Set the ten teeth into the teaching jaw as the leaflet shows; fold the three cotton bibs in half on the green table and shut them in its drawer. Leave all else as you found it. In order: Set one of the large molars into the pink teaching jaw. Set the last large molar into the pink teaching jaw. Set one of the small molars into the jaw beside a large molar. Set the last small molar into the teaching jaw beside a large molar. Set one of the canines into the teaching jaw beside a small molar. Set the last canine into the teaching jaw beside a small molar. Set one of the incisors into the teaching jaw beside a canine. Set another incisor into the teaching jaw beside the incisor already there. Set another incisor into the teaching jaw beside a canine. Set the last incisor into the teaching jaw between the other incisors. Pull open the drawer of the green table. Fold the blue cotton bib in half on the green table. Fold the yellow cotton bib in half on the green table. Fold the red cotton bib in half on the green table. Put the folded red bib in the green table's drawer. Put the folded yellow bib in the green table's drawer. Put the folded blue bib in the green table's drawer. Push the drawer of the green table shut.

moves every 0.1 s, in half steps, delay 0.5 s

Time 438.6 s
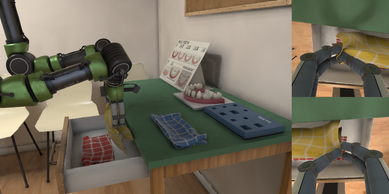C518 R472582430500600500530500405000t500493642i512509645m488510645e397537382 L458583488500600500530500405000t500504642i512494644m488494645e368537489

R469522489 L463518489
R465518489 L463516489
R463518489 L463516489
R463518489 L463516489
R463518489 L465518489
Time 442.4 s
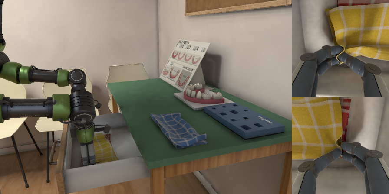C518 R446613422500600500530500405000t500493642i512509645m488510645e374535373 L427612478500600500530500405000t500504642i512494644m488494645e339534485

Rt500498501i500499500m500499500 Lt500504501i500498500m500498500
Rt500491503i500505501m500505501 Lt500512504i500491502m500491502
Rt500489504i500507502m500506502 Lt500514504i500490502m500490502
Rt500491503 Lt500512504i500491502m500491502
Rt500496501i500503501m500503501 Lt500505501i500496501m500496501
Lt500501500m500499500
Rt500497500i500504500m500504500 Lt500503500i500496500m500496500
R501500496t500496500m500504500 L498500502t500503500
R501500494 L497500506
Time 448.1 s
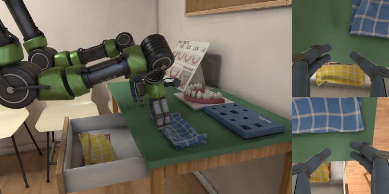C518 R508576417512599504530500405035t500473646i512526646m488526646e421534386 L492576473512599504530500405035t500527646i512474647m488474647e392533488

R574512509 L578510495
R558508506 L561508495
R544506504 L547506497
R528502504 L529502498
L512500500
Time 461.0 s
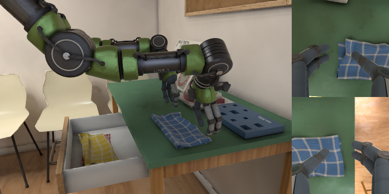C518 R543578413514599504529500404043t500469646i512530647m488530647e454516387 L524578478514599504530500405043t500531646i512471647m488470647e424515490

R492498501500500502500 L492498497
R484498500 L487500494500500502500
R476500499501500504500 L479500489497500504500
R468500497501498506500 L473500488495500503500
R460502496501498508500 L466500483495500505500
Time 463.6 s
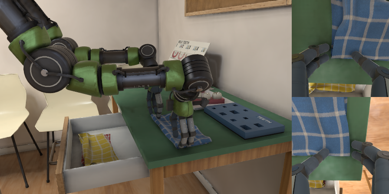C518 R522587410498600506530506405044t500469646i512530647m488530647e442524385 L506587468502600495530495405044t500531646i512470647m488470647e413524488

hold
hold
L498506500i500499500
hold
hold
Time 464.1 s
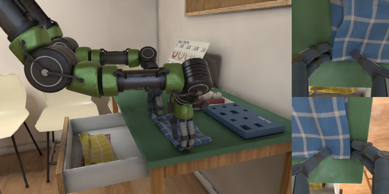C518 R522590411498600506530506405044t500469646i512530647m488530647e443524385 L506590468502600495530495405044t500531646i512470647m488470646e414523488

hold
R498504502 Lt500499500m500499501
R497504504t500505499i500497500m500497500 L498504498t500495499i500503500m500502500
Rt500512497i500491498m500491498 Lt500488497i500508499m500508499
R495504503t500514497i500489498m500489498 L499506496t500486496i500510498m500510498
R495504503t500518494i500485496m500483496 Lt500482494i500515497m500516497
R495502503t500518494i500485496m500484496 L499504496498500500500t500486495i500512497m500517497
Rt500514495i500487497m500486497 L497502495t500488496i500512497m500516497
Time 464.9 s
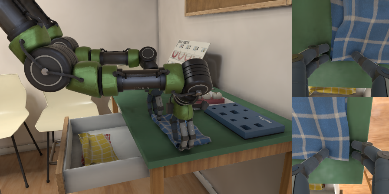C518 R522590411498600506529506405044t500469646i512530646m488530646e443524385 L506590468502600495530495405043t500531646i512470646m488470646e414523488

R495498503t500507499i500492499m500492499 L499500496t500490497i500510497m500512497
Rt500501502i500496501m500497501 Lt500495500i500506499m500507499
R495498503t500498503i500498501m500500501 L498498498t500499502i500502501m500503501
R497498504t500497503i500500501m500501501 L498498498t500502503i500499502m500500502
R497500504t500497503m500501502 Lt500503503i500499502
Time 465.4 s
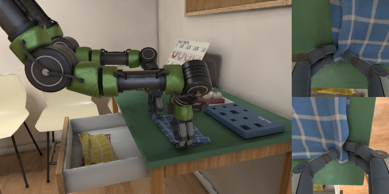C518 R522591411498600506530506405005t500491639i512513643m488513643e443524385 L506591467502600495530495405009t500510640i512485643m488483643e414523487

R497500504t500496502i500501501m500502502 L498500498t500503503i500499502m500500501
R497500504t500498501i500500501m500500501 L498500498
R497502506t500503499i500496500m500497499 L498502498t500500501i500500501
Rt500506498i500494499m500495498 L499502496t500498499i500502500m500503499
R497502506t500512495i500489496m500490496 Lt500495498i500505499m500506499
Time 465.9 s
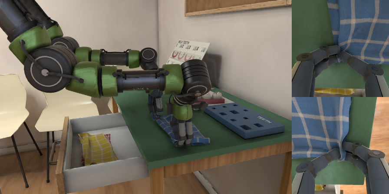C518 R522590412498600506530506405003t500491642i512511644m488510644e442524385 L507591466502600495530494405000t500506641i512491643m488489644e414523487

Rt500514493i500486494m500488495 L499504496t500493497i500507498m500507498
R495502505i500486494m500488495 Lt500488494i500512496m500511496
Rt500512494 L499502496t500488494i500512496m500512495
L499502496t500488494m500512495
R497502504 L499502496t500488494i500511496m500512495
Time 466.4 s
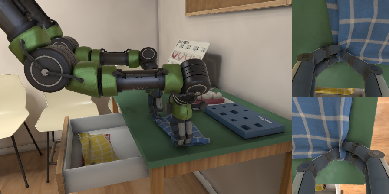C518 R522590412498600505530506405001t500492642i512511645m488509645e442524386 L507590466502600495530495405000t500507642i512490644m488489645e414523487

Li500512495
Lt500488493
Lm500512495
hold
hold
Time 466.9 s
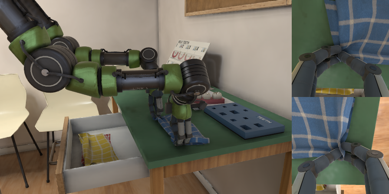C518 R522590413498600505530506405000t500494641i512509644m488508644e442525386 L507590465502600495530495405000t500504641i512493644m488492644e415523487

R495498503 L496500497
R496494501 L496496499
R494488499 L494488499
R494482497498500498500 L492482501
R492476497i500488495m500488495 L492474501502500502500t500487494
R493472495t500512494 L490472503
R491470495498500498500 L490470503
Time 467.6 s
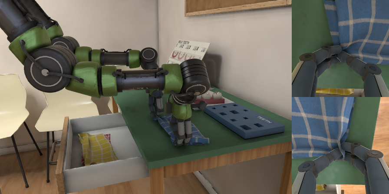C518 R522590413498600505530506405000t500494641i512509644m488508644e442525386 L507590465502600495530494405000t500504641i512493644m488493644e415522487

R491470495499500496500i500488495 L488470502502502500500t500487493i500512495m500512495
R490468497 L488470502m500513494
R488468496499500496500 L486470500504500501500
R486470496499500496500 L486470500504500499500i500513494
R484472498499500494500 L486470500
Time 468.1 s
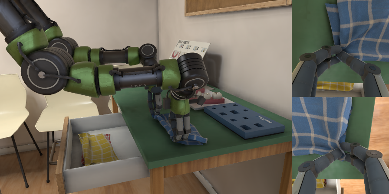C518 R520586412499600505530505405000t500495641i512508644m488508645e440526386 L506586465501600495530495405000t500503642i512493644m488493645e414523487

R486472498499500494500 L484472502502500498500
R484472498499500494500 L484472502
R484470498499500494500 L484472500504500499500
R484470498499500494500 L486472500
R486474498 L486474500
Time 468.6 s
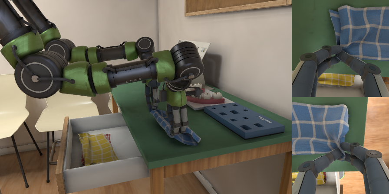C518 R518580411503600504530503405000t500495641i512507644m488507645e436528385 L503580465501600498530497405000t500503642i512494645m488493645e411525486

R488478498501500496500 L486478500502500500500
R490484499501500496500 L490484501
R492488499 L492488501
hold
hold
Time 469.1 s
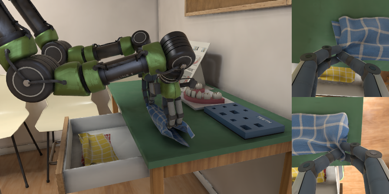C518 R516573411508600503530501405000t500495641i512507644m488507645e431530385 L500574465503600500530499405000t500503642i512494645m488493645e408527486

hold
R498498500
hold
hold
hold
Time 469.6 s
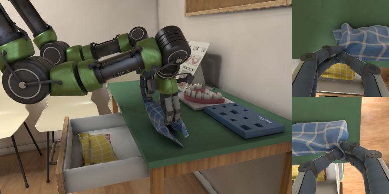C518 R514571411509599504530501405000t500495641i512507644m488507645e429531385 L499571465502600500530500404000t500503642i512494645m488493645e406527486

hold
hold
hold
R496494501 L495492503500500498500
R494486501500500498500 L493486505
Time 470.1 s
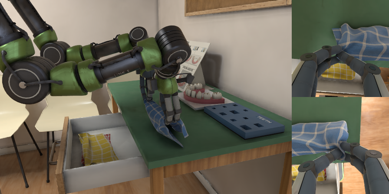C518 R514571411509599504530501405000t500495641i512507644m488507645e429531385 L499571465502600500530500404000t500503642i512494645m488493645e406527486

R490478503501500496500 L489478506
R487472504501500494500 L487474508502500498500
R481466507501500494500 L480468513503500496500
R476462511501500494500 L475464517
R470464514 L469466520500498498500
R465470519m500488494 L464470523
R461476521 L460478524
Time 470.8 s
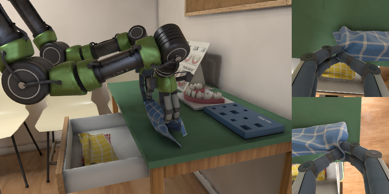C518 R514569411510599504530501405000t500495641i512507644m488507645e428531385 L498569465503600500530500404000t500503642i512494645m488493645e406528486

R458482522 L458484526502500500500
R456486524498500502500 L456488528
R456490526 L456490528
R454492524497500504500 L456492528500500500500
R454494524499500504500 L456494526
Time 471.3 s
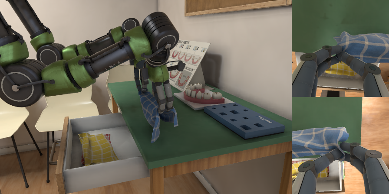C518 R509562413514599504530500405000t500495641i512507644m488507645e424533385 L493562469505600501530500405000t500504642i512494645m488493645e401530487

R454496522499500504500 L454496526500500502500
R454498522499500504500 L452498523
R455500520499500506500 L452500521
R453502519499500506500 L452504521500500502500
R453504519497500506500 L452506521499500504500
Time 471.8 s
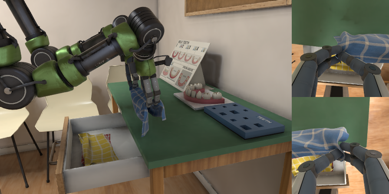C518 R500559419513599503530499405000t500494641i512507644m488507645e418534386 L484559474506600502530500405000t500504642i512494645m488493645e394532488

R451506517497500506500 L453508519
R453506517497500506500 L451508519499500504500
R453508515499500506500 L451508519
R453508517499500506500 L453508519499500504500
R453508515499500506500 L453508517
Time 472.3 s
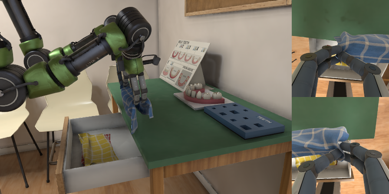C518 R490559423510599503530500405000t500494641i512507644m488507645e412536386 L474559479505600501530500405000t500504642i512494645m488493645e386535489

R458508514497500506500 L457508516499500504500
R464506511497500506500 L462506513
R471506508 L472506512
R479502507 L478504509
hold
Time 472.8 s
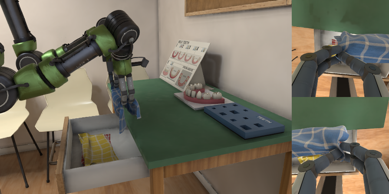C518 R481560427506600502530500405000t500494641i512507644m488507645e406537385 L465561483503600501530500405000t500504642i512494645m488493645e377536490

R494500501
hold
hold
hold
hold
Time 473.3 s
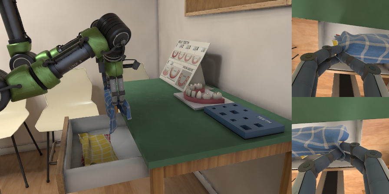C518 R472562430502600500530500405000t500494641i512507644m488507645e401537384 L457562486501600500530500405000t500504642i512494645m488493645e371537489

hold
hold
hold
hold
hold
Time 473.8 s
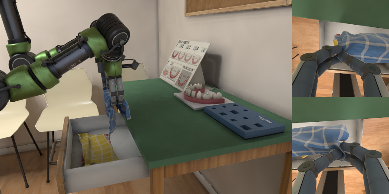C518 R472562431502600500530500405000t500494641i512507644m488507645e401537384 L456562487501600500530500405000t500504642i512494645m488493645e371537489

hold
R498504498500500502500 L498504500500500502500
R498510498 L498508500
R498516498 L498514500
R496522497 L498520500
R496528497 L496526501
R496534497 L496530501
R496536497500500502500 L498534502
R496538497 L498534500
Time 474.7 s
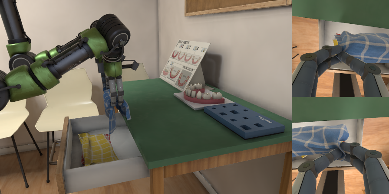C518 R472562431502600501530500405000t500494641i512507644m488507645e401537384 L456563486500600500530500405000t500504642i512494645m488493645e371537489

R496538497 L498534500
R497538495 L498534500
R497538495498502502500 L498536502502500502500
R498538498 L498536502
R504538501 L500536502t500486492
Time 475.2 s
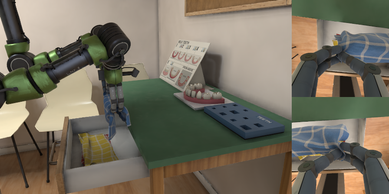C518 R471568430501600500530500405000t500494641i512507644m488507645e399537383 L456569486500600500530500405000t500504642i512494645m488493645e369537489

R510536501500500500500 L504534503500500500500
R516532502 L508532503
R520530505 L510532503
R521528505 L514530504
R521528505 L511532506
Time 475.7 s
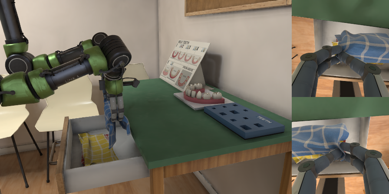C518 R471576430500600500530500405000t500494641i512507644m488507645e397537383 L456576486499600500530500405000t500504642i512494645m488493645e367537488

R518530503 L510530503
R508530499 L502530502
R493524495 L490526499
R479518491 L479520495
R468512487 L471516492
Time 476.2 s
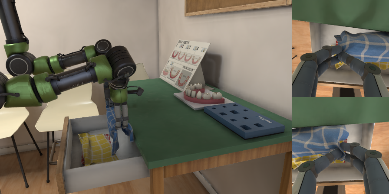C518 R474584431499600500530500405000t500494641i512507644m488507645e400537384 L458584487499600500530500405000t500504642i512494645m488493645e368537489

R464512487 L467514491
R464510487 L469514491
R464512487 L469514491
R464510487 L469514491
R464510487 L467514491
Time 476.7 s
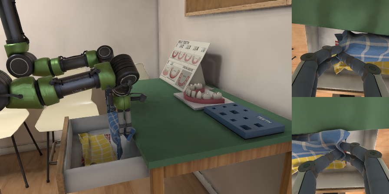C518 R476589432499600500530500405000t500494641i512507644m488507645e400537384 L458589487499600500530500405000t500504642i512495645m488493645e368537488

R464510487 L467512491
R464510487 L467512491
R464512487 L467514491
R466514487 L469516491
R466516487 L469520491
